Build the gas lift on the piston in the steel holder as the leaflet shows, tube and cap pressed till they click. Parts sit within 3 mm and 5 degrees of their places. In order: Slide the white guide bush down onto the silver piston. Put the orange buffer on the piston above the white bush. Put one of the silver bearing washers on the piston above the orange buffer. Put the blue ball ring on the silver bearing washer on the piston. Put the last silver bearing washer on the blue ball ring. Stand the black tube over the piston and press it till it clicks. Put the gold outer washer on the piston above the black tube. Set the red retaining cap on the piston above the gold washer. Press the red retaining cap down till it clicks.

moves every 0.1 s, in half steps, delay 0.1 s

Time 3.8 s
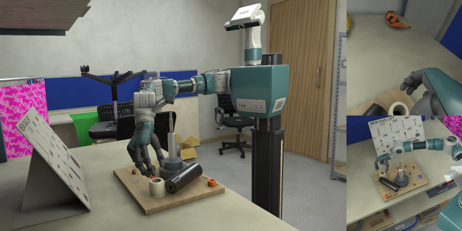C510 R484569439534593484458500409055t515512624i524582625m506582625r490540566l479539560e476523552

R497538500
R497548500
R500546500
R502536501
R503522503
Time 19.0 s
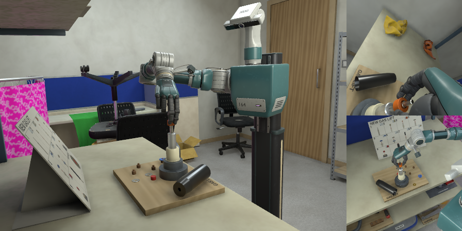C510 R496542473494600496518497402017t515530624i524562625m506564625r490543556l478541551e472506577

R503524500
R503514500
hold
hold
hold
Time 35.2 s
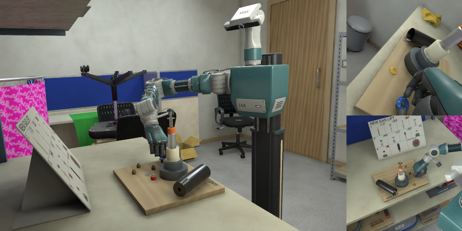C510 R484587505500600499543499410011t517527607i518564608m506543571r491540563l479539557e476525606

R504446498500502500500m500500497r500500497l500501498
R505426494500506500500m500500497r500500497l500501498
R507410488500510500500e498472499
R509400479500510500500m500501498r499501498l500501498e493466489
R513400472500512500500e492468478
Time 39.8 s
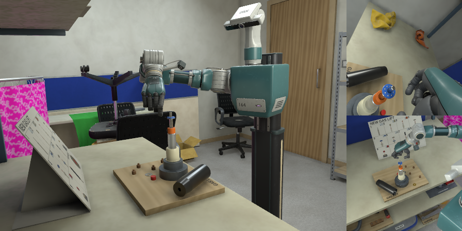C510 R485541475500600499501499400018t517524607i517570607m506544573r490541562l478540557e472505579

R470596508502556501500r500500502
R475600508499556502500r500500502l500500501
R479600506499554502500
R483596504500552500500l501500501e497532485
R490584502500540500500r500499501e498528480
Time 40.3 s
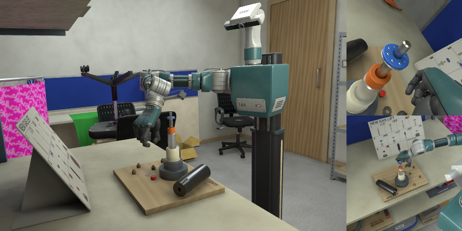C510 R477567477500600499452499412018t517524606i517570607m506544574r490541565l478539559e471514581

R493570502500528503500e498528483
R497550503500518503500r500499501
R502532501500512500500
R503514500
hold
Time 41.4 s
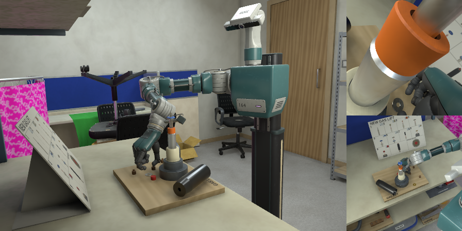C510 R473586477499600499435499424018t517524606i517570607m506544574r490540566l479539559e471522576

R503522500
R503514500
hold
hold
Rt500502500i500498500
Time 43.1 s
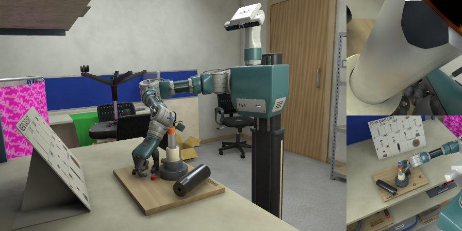C510 R473591476499600499435499424011t517529606i518565607m506544571r490540563l479539557e471525575

R503498500m500500497r500500497l501501498
R504490501i501495499m500500497l500501498
R505476504
R512454510m500500497r500501498l500501498e498476514
R522436518e499466517
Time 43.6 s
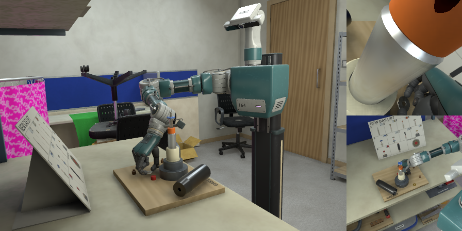C510 R474588477499600499435499424010t517529606i518564608m506544566r490540559l479541554e471524576

R526416522
R525402520m500501500r499502499
R521392512500506500500
R516390503500514500500e504448493
R514388493502528501500e506440468
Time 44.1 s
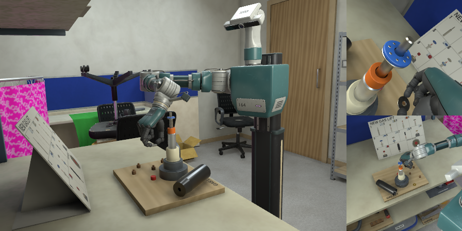C510 R479563482499600498432498426011t517529607i518564608m506545565r490542557l479542552e471514581

R516390484503542500500e509440445
R526398475501552498500e514440426
R537410471500552500500e522440417
R554434472502544501500
R563462480502534501500
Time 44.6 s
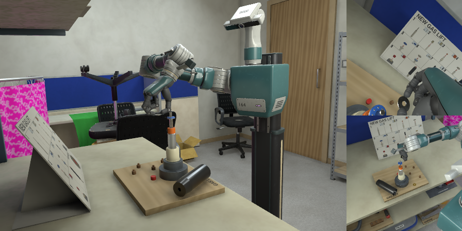C510 R486537476499600499409499459011t517529607i518564608m506545565r490542557l479542552e475497565

R556484486500522500500e524468450
R538496492500512500500e520466473
R520498498e512478489
hold
R503500500500500500500
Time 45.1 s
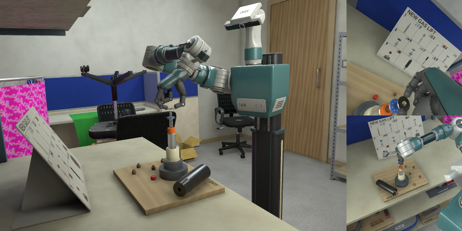C510 R496533474499600499404499473011t517529607i518564608m506545565r490542557l479542552e481488554

hold
hold
R503502497
R501506496
R501508498
R503508500
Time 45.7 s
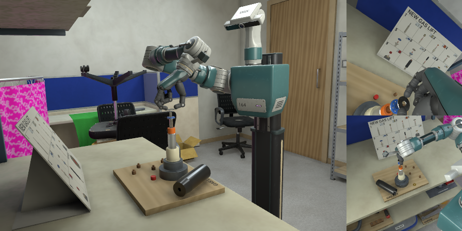C510 R496534473499600499404499473011t517529607i518564608m506545565r490542557l479542552e481489553

R503510500
R503510500
R503510500
R504510501
R504512501
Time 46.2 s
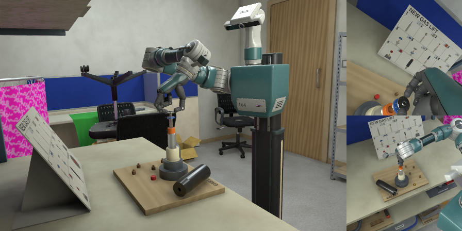C510 R495537473499600499404499473011t517529607i518564608m506545565r490542557l479542552e480490553

R503512500
R503510500
hold
hold
R503500500
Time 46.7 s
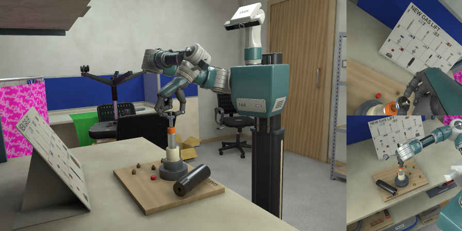C510 R495540473499600499404499473011t517529607i518564608m506545565r490542557l479542552e480492553

R503502500t500501500i500498499
Rt500499500i500501500
R503498500
R503478500t500498500i500502500
R503458500t499496500i499505500m500500502r500499502l500499501
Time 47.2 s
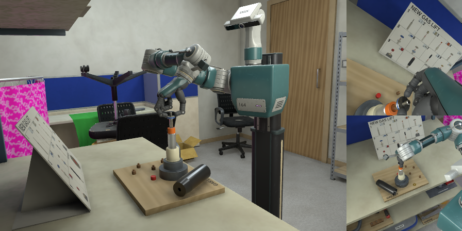C510 R495539473499600500404499473012t517528607i518565608m506545565r490542557l479542552e480492553

R504454501t499494500i499507500m500499505r500499504
R504464501m500499507l501497503
R503480500l501497503
Rm500500504r500500502l500499505
Rr500500502
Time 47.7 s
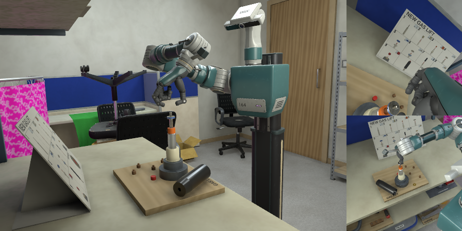C510 R495531473499600499404499473021t516522607i517572608m506544572r490541561l479538555e481488553

Rm500500502r500500502l500501503
Rr500500502
R503498500r500500502
Rt500500501i500501502m500500501
Rt501495508i500508510m499501512
Rt502483516i502520516m499512533
Rt500472515i504526513m499541546r500499501
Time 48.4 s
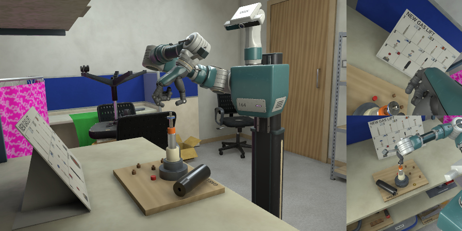C510 R495531473499600499404499473024t517521609i517575612m506543577r490541565l478539559e481488553

Rt500473508i505523505m501555536
Rt498484501i505512500m501544517
Rt498493499i504505499m501528503
hold
hold
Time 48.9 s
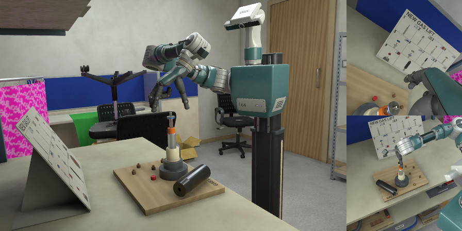C510 R495531473499600499404499473096t516489624i523605624m506600626r490540566l478539559e481488553

hold
R510506485501506498500t500503501i500493501m500497500e509494479
R518514466503512497500t500508501i500488501m500491500e522484458
R523526444505522497500t500511501i500485501m500488500e536482431
R528536432507530495500t500512500i500488500m500489500e549486413
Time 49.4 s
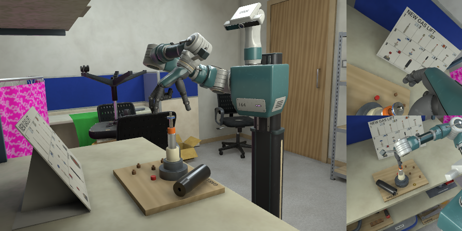C510 R497532470500600500403500477094t515491624i524599625m506603626r490540566l478539559e483486549

R529546428506540492500t500511500i500495500m500488500e558498402
R528556429508546491500t500505500i500497500m500495500e559522401
R524566437508550491500t500504500i500498500m500495500e558546402
R523574444509550489500t500504500m500499500
R520578454508548491500t500508500i500496500m500498500r500500497l501500498e548580423
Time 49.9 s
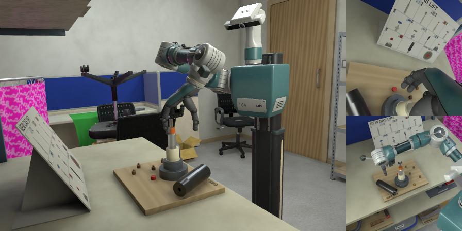C510 R504546451509599506402508515068t515505624i524587625m506589626r490540566l478539559e499489523

R514580465506544492500t500501500i500499500r500500501l501500500e540594437
R509574479505534494500i500501500r500500501l500500501e530582457
R506564489504524495500e525558474
R503544497503514497500e516534487
R502528501501508498500
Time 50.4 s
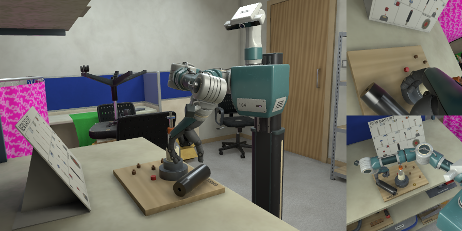C510 R508566443520598508414513550063t515508624i524586625m506587626r490540566l479539560e509509509

R502514501
hold
hold
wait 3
R500498503
hold
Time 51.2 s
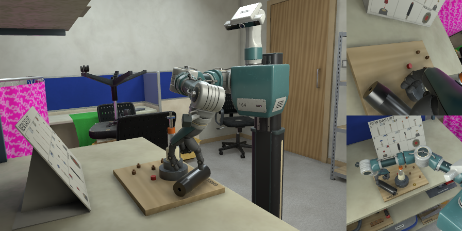C510 R508570443521598508416514553064t515508624i524586625m506587626r490540566l478539560e510512508

hold
hold
R502520501500502500500
R500540503
R500550503500502500500
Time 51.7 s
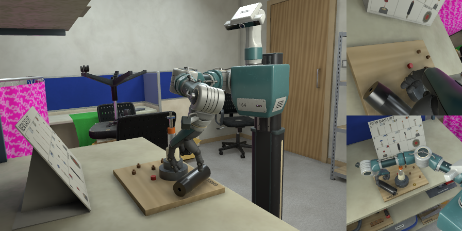C510 R507573443521598507417514554064t515508624i524586625m506587626r490540566l478539560e509513508

R502546504
R503534503
R502522501
R502510501
Re499514502
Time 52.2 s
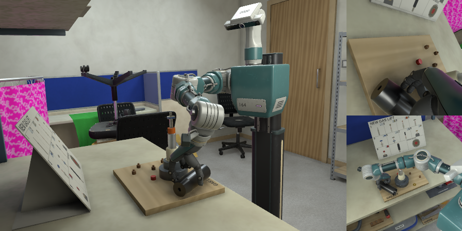C510 R507583443521598507417514554064t515508624i524586625m506587626r490540566l478539560e510519507

hold
hold
Rt500503500i500497500m500497500
Rt500505500i500495500m500495500
Ri500495500m500495500
Rt500504500i500495500m500495500
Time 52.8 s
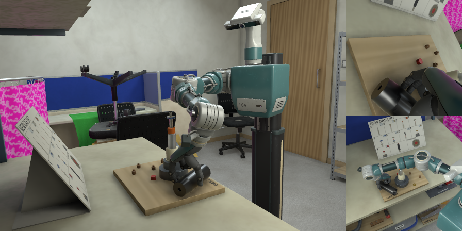C510 R507583443521598507417514554059t515510624i524584625m506584626r490540566l478539560e509520508

Rt500504500i500495500m500495500
Rt500504500i500495500m500495500
Rt500499500i500495500m500495500
Ri500495500m500495500
Ri499500500m500498500
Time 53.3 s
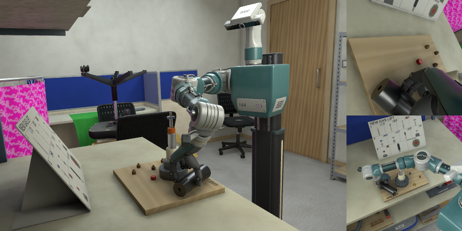C510 R507583443521598507417514554048t515514624i524577625m506577626r490540566l478539560e509520508

Rt501527495i499490498m500490497r500500499l501500499
Rt505551482i498477494m500479492r500500497l501500497
Rt508563466i497467488m499470485
Rt508560467r500500497l501500497
Rt508561465i496464486m500467484r500500497l501500497
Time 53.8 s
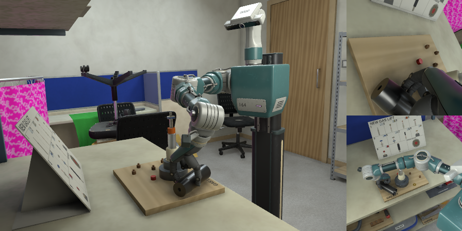C510 R507583443521598507417514554042t516517624i524575625m505575625r490540564l479539557e509520507

Rm502468485
Rr500500497l500500498
Rm502470486r500500497l500500498
R502494501
R502476501
